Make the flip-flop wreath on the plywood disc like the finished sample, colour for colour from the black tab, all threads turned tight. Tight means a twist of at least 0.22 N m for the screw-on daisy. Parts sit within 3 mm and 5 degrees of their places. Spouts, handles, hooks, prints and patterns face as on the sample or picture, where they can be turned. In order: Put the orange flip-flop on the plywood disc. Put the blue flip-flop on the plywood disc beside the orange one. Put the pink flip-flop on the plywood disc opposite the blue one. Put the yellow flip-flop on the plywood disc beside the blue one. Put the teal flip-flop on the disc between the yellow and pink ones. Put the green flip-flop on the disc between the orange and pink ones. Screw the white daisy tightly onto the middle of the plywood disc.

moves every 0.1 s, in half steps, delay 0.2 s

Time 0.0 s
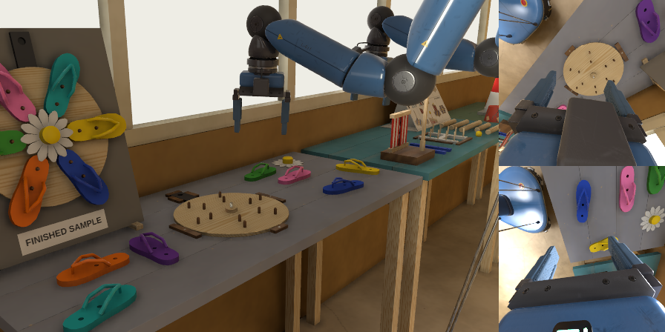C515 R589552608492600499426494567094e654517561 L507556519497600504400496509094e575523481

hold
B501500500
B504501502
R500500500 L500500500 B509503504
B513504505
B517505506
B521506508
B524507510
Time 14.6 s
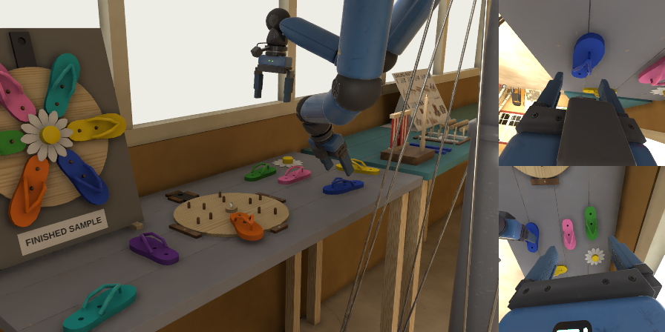C515 R518552626492600498416494554094e589517590 L569601597547581535440501580069e555529502

L507500505
hold
hold
hold
hold
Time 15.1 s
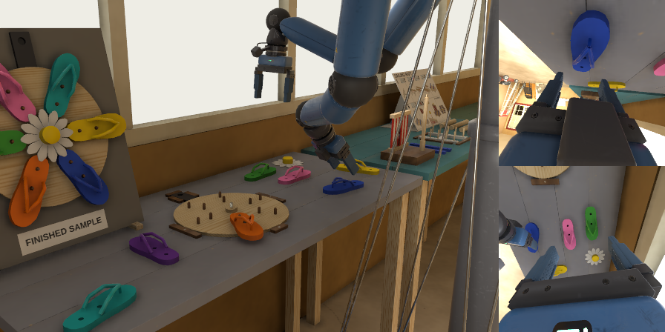C515 R518552626492600498416494554094e589517590 L573601601553577536444500583069e555528506

hold
L500502498
hold
L500500500
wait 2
L507510503
L516522510
L525534517
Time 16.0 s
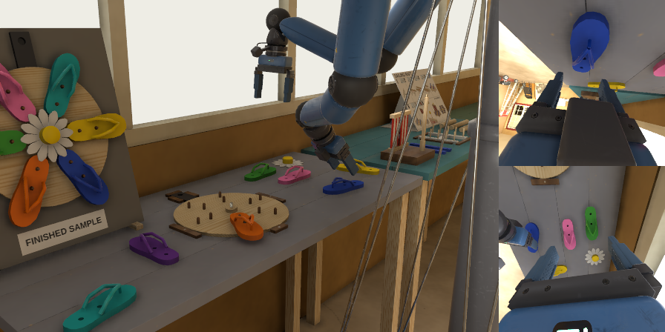C515 R518552626492600498416494554094e589517590 L573601601553577536444500583069e555528506

L531542520
L529540518
L522532515500500500460
L513518508500500500460
L507508503500500500460
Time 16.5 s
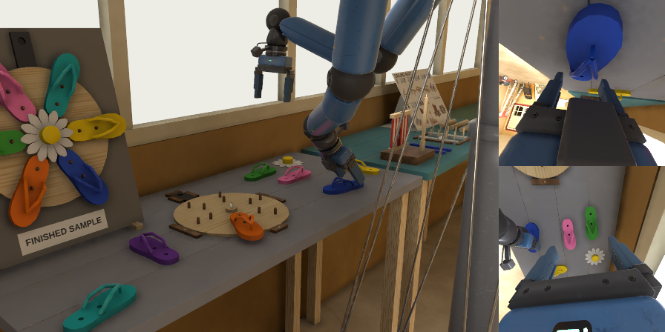C515 R518552626492600498416494554094e589517590 L579611605553577535445500583069e555526515

hold
L502500500500500500460
L500500500500500500490
L500500500500500500490
L500500500500500500490
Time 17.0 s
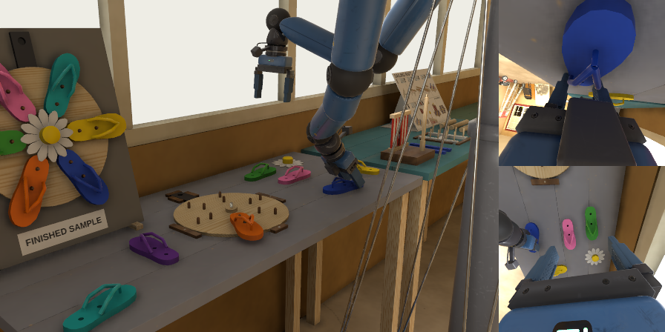C515 R518552626492600498416494554094e589517590 L581614606553577535444500583047e555524519

hold
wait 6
L500486500502500500506
L500470498
L495450495500508500500
L488434486500520500500
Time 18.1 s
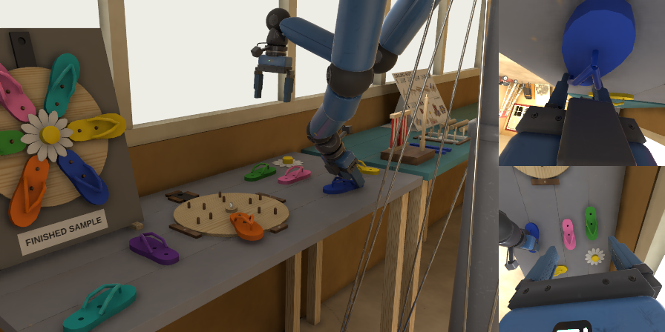C515 R518552626492600498416494554094e589517590 L581612606554577536445500583046e556525518

L471442466500544502500
L452460448503568504500
L443478439505580507500
L443492437508582513500
L445498439511582519500
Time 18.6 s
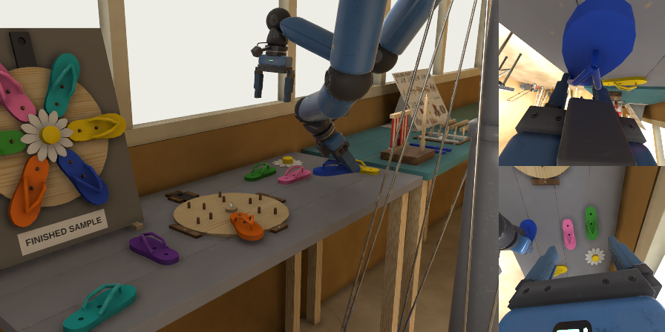C515 R518552626492600498416494554094e589517590 L575599599561577519474498596047e553526515

L445496439515584522500
L447494439518584524500
L449494441518582524500
L452494446516582524500
L450494448514584524500
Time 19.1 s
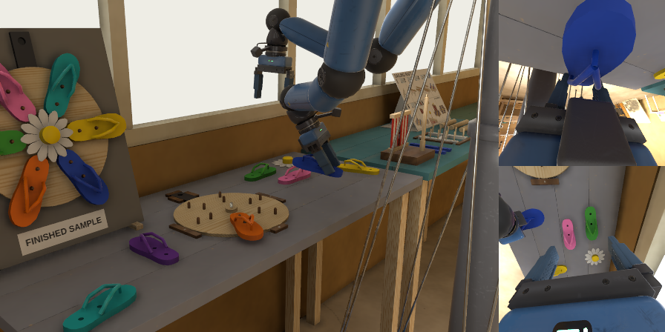C515 R518552626492600498416495554094e589517590 L559597583546588485550488586047e551525516

L451496450507584523500
L451498454503584522500
L451502456497586519500
L452504458489586520500
L450504461482584519500
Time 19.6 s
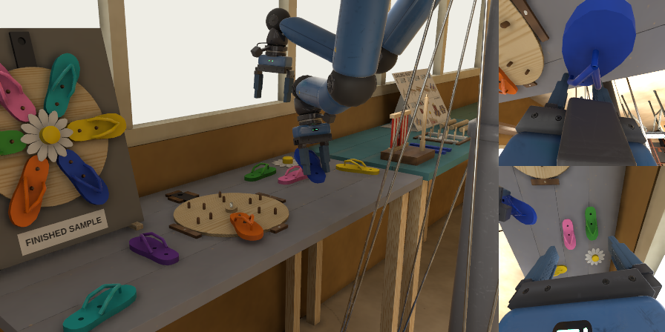C515 R518552626492600498416495554094e589517590 L545595569508596473597498522047e555528506

L450504463478582517500
L449506465476582518500
L447508465474582516500
L445506465474580516500
L441504466478582515500
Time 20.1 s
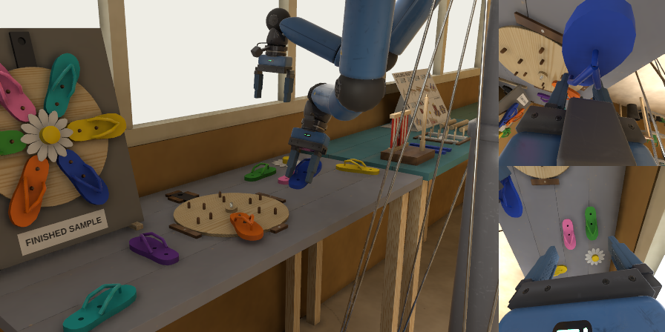C515 R518552626492600498416494554094e589517590 L531597558467588468582510444047e557530499

L439502468484584512500
L439502468487582508500
L441506470493574505500
L450512475497564505500
L467522482500546502500
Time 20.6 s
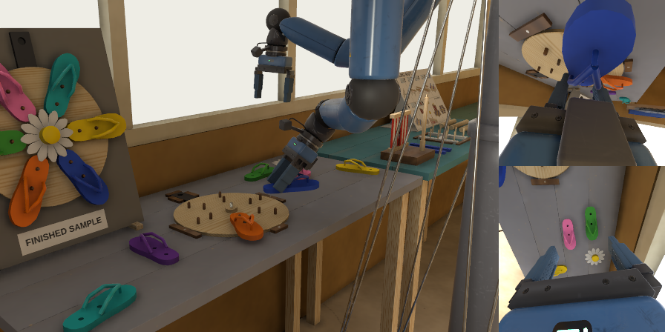C515 R518552626492600498416494554094e589517590 L514598549438578491517501401047e559530478

L482528490502526500500
L493524497500510500500
L498514500500502500500
hold
hold
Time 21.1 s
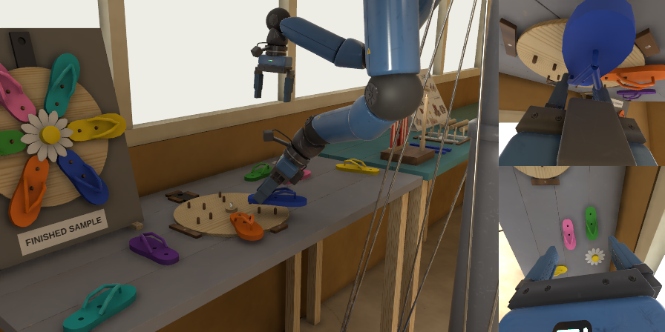C515 R518552626492600498416494554094e589517590 L506604544437577513479500402047e564528466

hold
L502506500
L502512502500502500500
L500512502
L500512500
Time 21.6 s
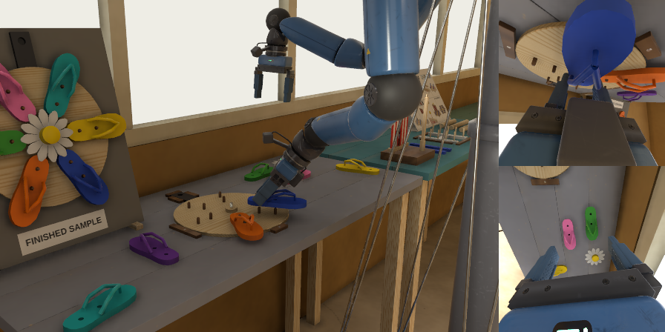C515 R518552626492600498416494554094e589517590 L506605545437577513479500402047e564528467

L500514500
L500516500
L500516500
L500514500
L500510500
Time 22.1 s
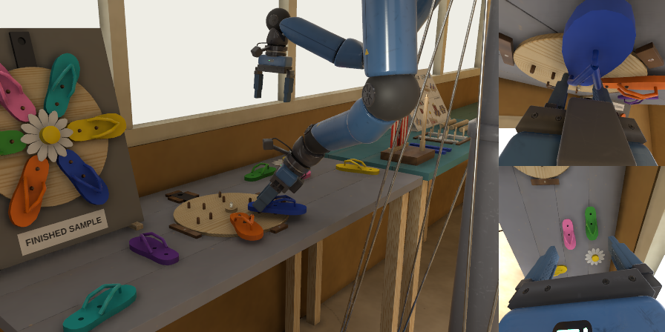C515 R518552626492600498416494554094e589517590 L506609545437577514479500402047e564528468

L500506500
L500504500
hold
hold
hold
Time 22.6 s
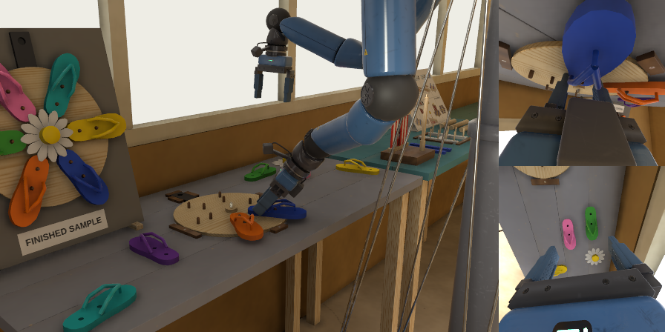C515 R518552626492600498416494554094e589517590 L506611545437577514479500402047e564529469

L500504500500500500522
hold
hold
hold
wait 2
R506500501500496502475 L500492500
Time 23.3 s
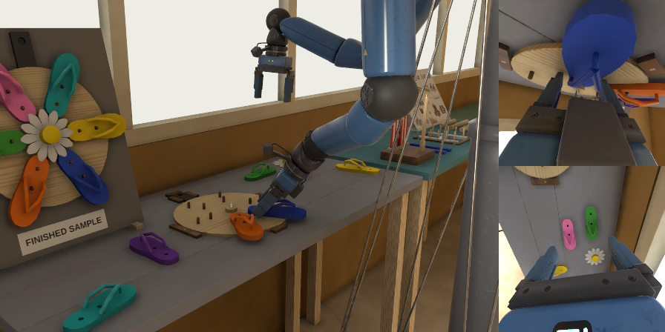C515 R518552626492600498416494554094e589518590 L506612545437577514479500402069e563529469

R517502504502490502500 L500480500
R535506507507482507500 L503460506504500497500
R554506512513472518500 L506436515511498490500
R573506518524462527500 L511426535525492478500
R585502518539456533500 L519426562546488465500
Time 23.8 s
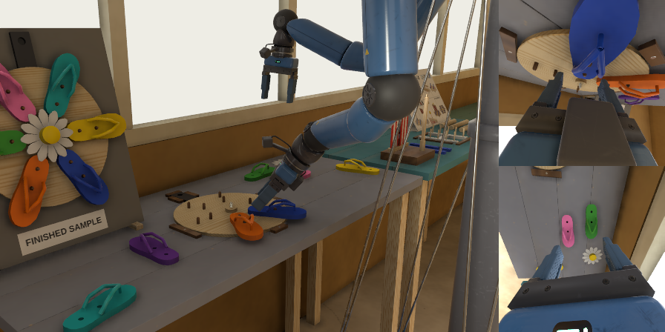C515 R523553627487599501411488545070e594520588 L506605546439578516479503402069e564528467

R592502519553456531500 L523430580556486456500
R592502521560458524500 L523434588558482451500
R596510521560458510500 L524438596552478452500
R600522524555458490500 L527444603544474453500
R601534526541456474500 L527452607531470451500
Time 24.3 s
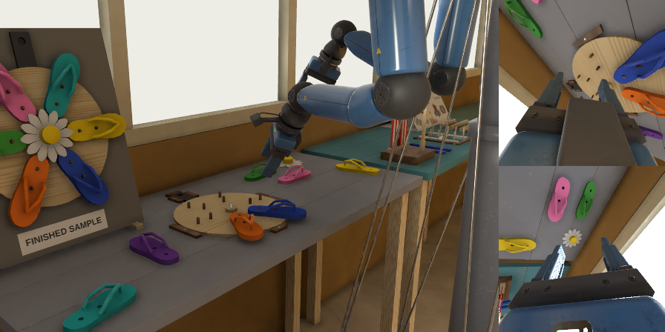C515 R548554632457585531410457493069e628530569 L512586566465582546503550414069e568528467

R603544528523454460500 L527462607518470443500
R605546528506450457500 L525474602507476432500
R605546526490446459500 L523484594495482424500
R600542524487446465500 L522488584489486423500
R594534523490450475500 L518488572488490427500
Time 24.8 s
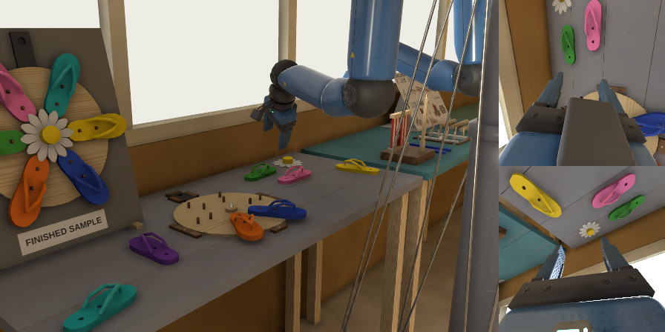C515 R577564639465588533418488444069e639529553 L519575594497582557554549432069e558530486

R577524517496458486500 L514488557490492441500
R558516512503468492500 L512486543492492457500
R539510507505480495500 L510488529494494473500
R523504503506490497500 L506492515496498486500
R510502501504496497500 L503496506499498494500
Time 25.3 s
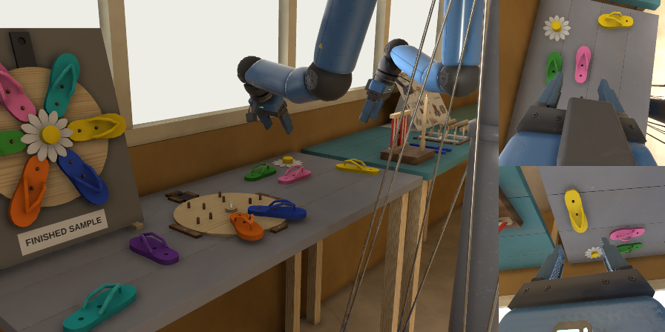C515 R598572644471594517445498416069e632530557 L524572611538578550577504436069e543525512

hold
hold
hold
R500504500 L500504500
R500514500e498514502 L500514500e500514500
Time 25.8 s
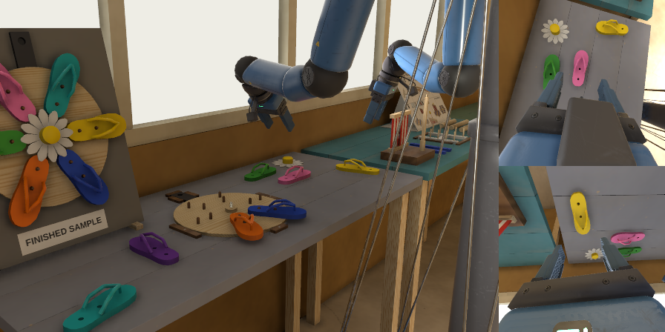C515 R600572644471594518448500415069e632530556 L524571613541576550577500437069e541524515

R500528500e498530502 L500526500e500530500
R500538500e500540502 L500538500e500540500
R500548500e500542500 L500548500e500540500
R500552500e500540500 L500552500e500540500
R500544500e500540500 L500544500e500540500
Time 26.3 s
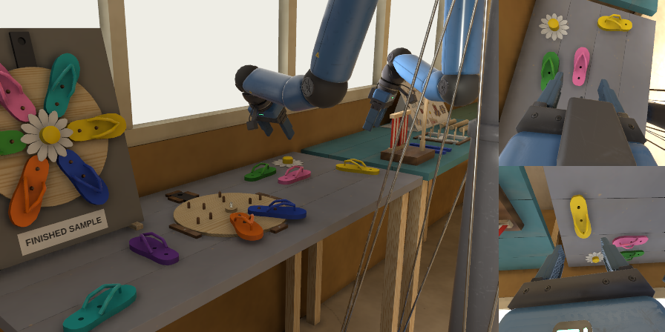C515 R600580645471594518448500415069e632535556 L524578613541576550577500437069e541530515

R500536500e500540502 L500538500e500540500
R500536500e500540502 L500536498e500540500
R500538500e500540500 L500538498e500540500
R500538500e500540500 L500540500e500540500
R500538498e500540500 L500540500e500540502
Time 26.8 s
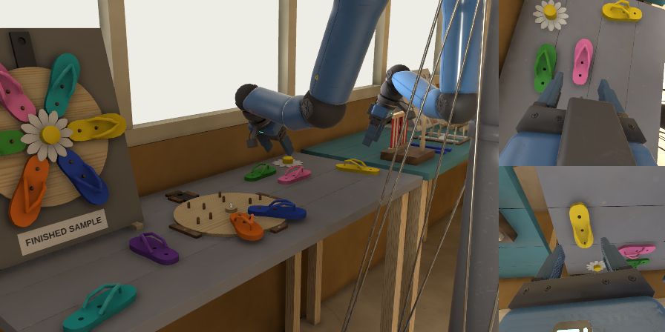C515 R600592645471594518448500415069e632547556 L524591613541576550577500437069e541541515

R500538500e500540500 L500538500e500540502
R500534500e498540502 L500532500e500540500
R502520500e499536504 L502520500e500534500
hold
L500500500
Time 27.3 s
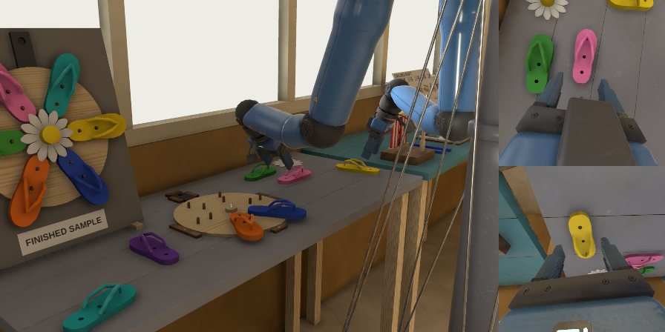C515 R600602645471594518448500415069e632558556 L524601613541576550577500437069e541552515

hold
hold
R500502500
L502502502
L507512507
L514524514
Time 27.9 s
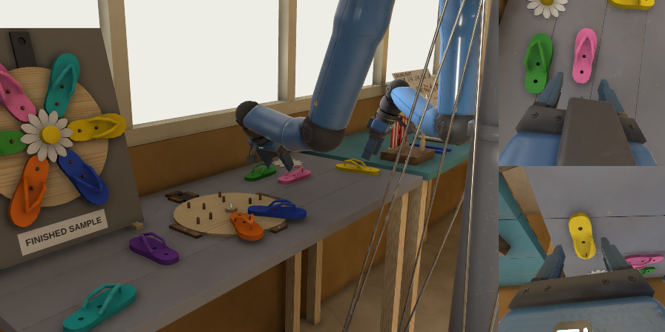C515 R600602645471594518447500415069e632560556 L524601613541576550577500437069e541554515

L521538523500502500500
L524544529
L522540525
L515530518500500502460
L509518509500500500460
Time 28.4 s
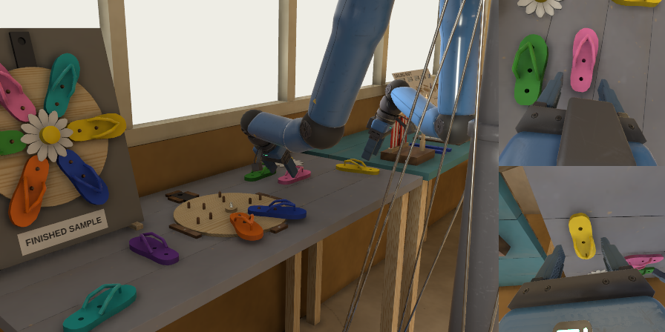C515 R600602645471594518447500415069e632560556 L529609618542576549577500436069e541553519

L505508505500500500460
hold
L500500500500498500460
L500500498500498500490
L500500498500500500490
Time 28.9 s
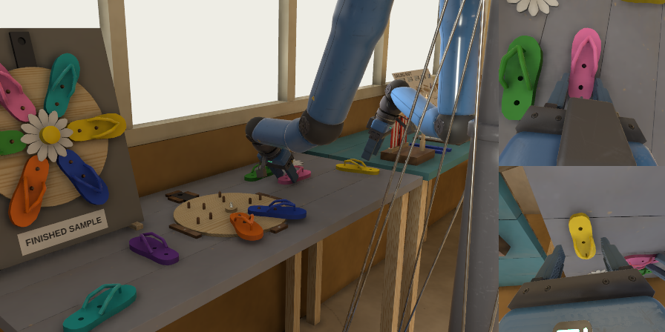C515 R600602645471594518448500415069e632560556 L531614621541576549577500436047e541552521

L500500500500500500490
hold
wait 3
L500486500500500500506
L498470498
L493448491500494500500
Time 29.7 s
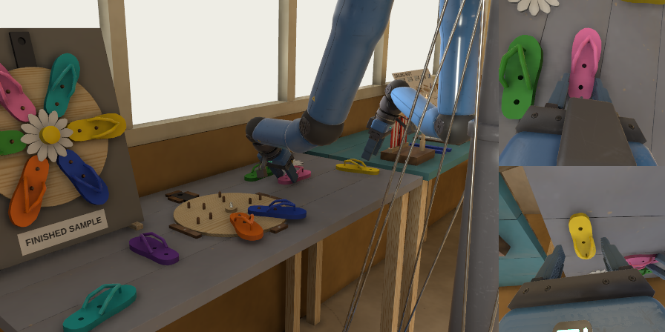C515 R600602645471594518447500415069e632560556 L531614621541576550577500436046e541552521

L483432480500484500500
L459442455500462500500
L438460432500442500500
L428476419500432498500
L424486418500428500500
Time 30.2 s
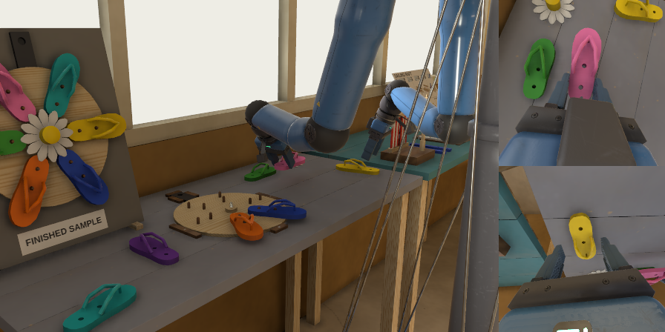C515 R600603645471594518448500415069e632560556 L526600615532577555586500449046e544556512

L422492418500426500500
L421494416500424500500
L419498415500424502500
L419502415500426502500
L419504415500424500500
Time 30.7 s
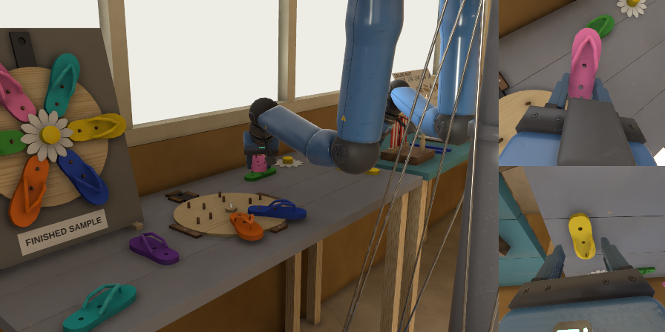C515 R600602645471594518448500415069e632560556 L505596593491577563599499515046e556561490

L417508413500424500500
L417512413500424500500
L421512416498424502500
L426514422498430502500
L436518432498440500500
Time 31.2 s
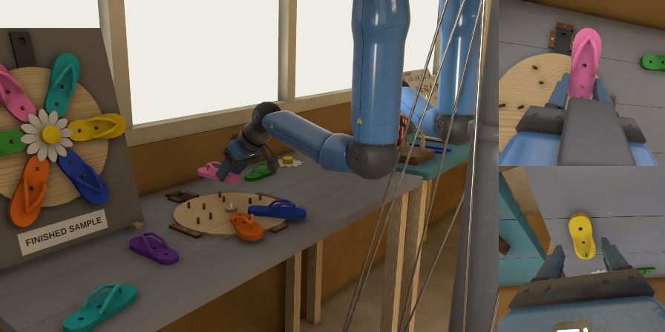C515 R600602645471594518448500415069e632560556 L482597569451577542564499577046e561561483

L455524452498458500500
L476530473500476500500
L490526487500490500500
L497514496
L500506500
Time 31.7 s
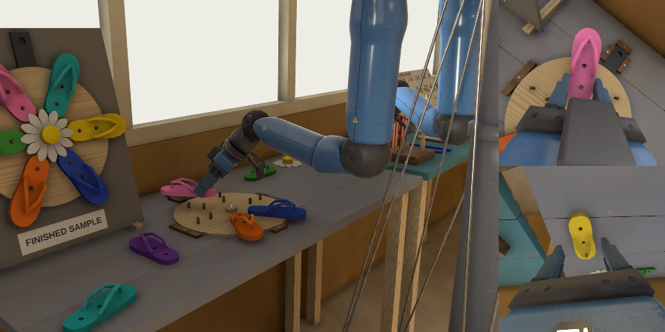C515 R600603645471594518448500415069e632560556 L468603553438577514522500598046e559561486

hold
hold
hold
L500504500500498500500
L500508500
L500512500
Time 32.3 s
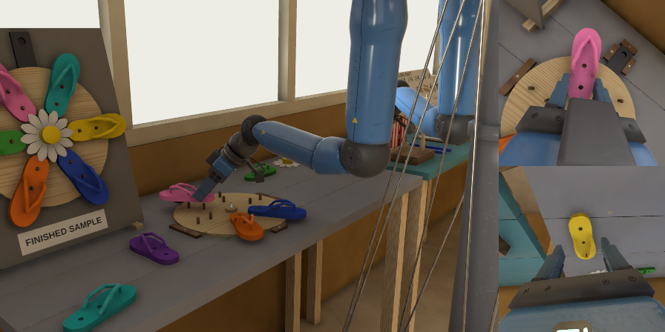C515 R600603645471594518447500415069e632560556 L468605553437577513521500598046e559561486

L500514500
L500514500
L500514500
L500514500
L502514500
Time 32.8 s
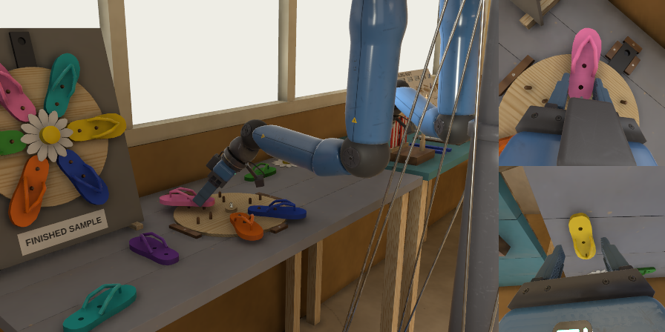C515 R600603645471594518448500415069e632560556 L467608553437577513520500598046e558561486

L502512500
L500508500
hold
L500502500
hold
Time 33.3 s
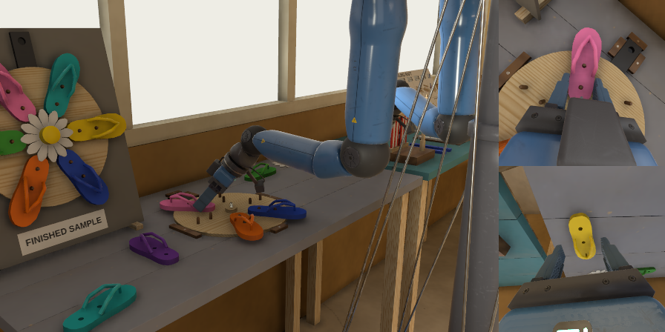C515 R600602645471594518448500415069e632560556 L468612553437577513520500598047e558561486

hold
R496510501 L500502500500500500523
R492522503
R489536506498500500500
R485544508
R487540506
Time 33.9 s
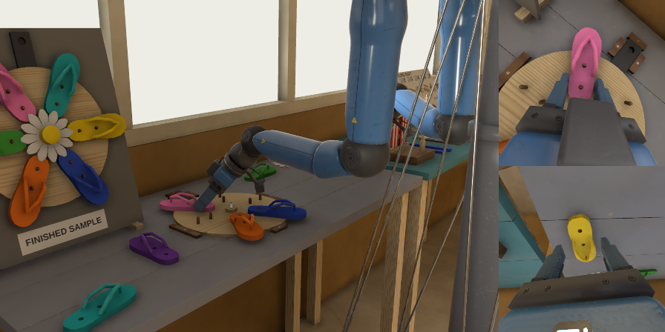C515 R599606645471594518447500415069e632560556 L468612553437577513520500598057e558561486

R491530505500500500460
R494518503500500500460
R498510502502500500460
hold
R500500500500500500460
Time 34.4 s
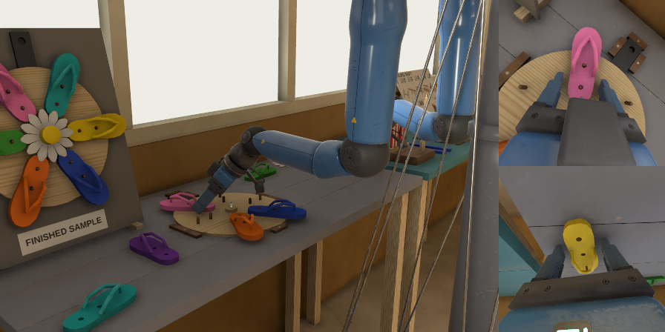C515 R596615647471594517447500415064e632560559 L468612553437577513520500598069e558561487

R500498500500500500490
R500498500500500500490
R500500500500500500490
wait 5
R500486498500500500506 L500488500
R498470498 L499474496
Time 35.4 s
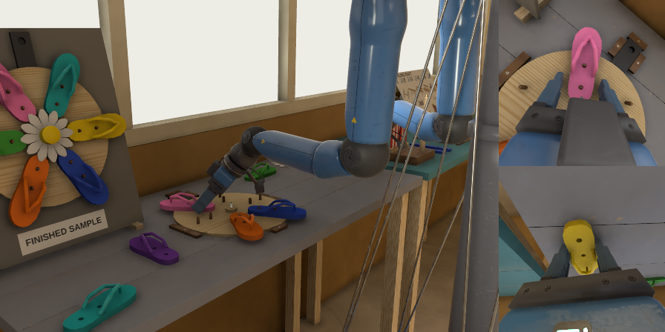C515 R596615647471594518447500415049e632560558 L468612553437577513520500598069e558561486

R491448491500504500500 L498454488496504499500
R477432479500514500500 L494440473488508498500
R451442456502528502500 L483448438477518497500
R426462436507540505500 L475464407467528497500
R412478424508546511500 L470478391465532497500
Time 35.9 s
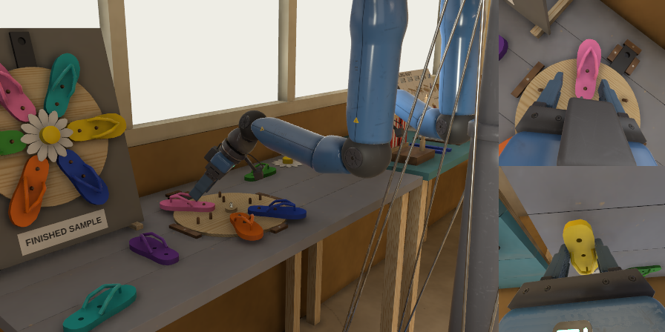C515 R592603643473594521441501420049e633560557 L466601548439578511525506597069e559561486

R410486420505546520500 L470484387469536498500
R410490420498546527500 L470484389472538504500
R408490422490544532500 L470484391471538508500
R408492420482542533500 L470484389467536511500
R406494418476542532500 L470486389465536513500
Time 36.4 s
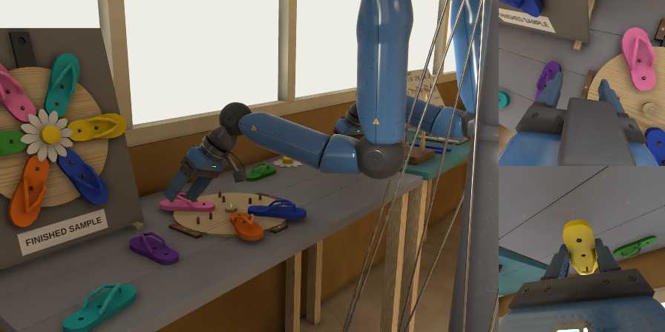C515 R568597622471589535413490452049e647558552 L458595518441581508555532577069e565560483

R406494418473542524500 L468488387461534512500
R406496418469544512500 L468492385454532506500
R408500420474546500500 L468498387449530497500
R410504424478546487500 L468504389448528487500
R413510426484548476500 L468510389450530477500
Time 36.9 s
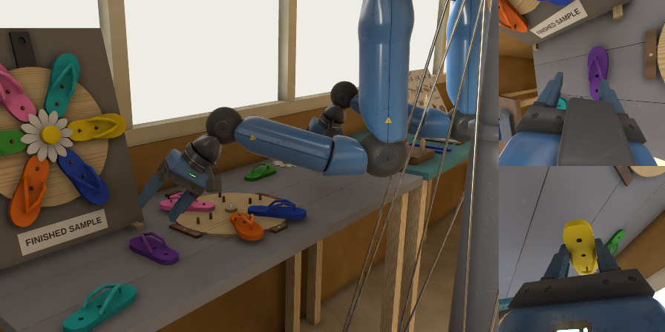C515 R543596599467590529406466497049e641560564 L450592487437577499571559538069e567560486

R415512429490550469500 L469516393455530466500
R422510432496546470500 L472520403464528461500
R429508437500542472500 L475520411472526460500
R435510443501540478500 L478520414480528458500
R440512446502536484500 L478522414486530458500
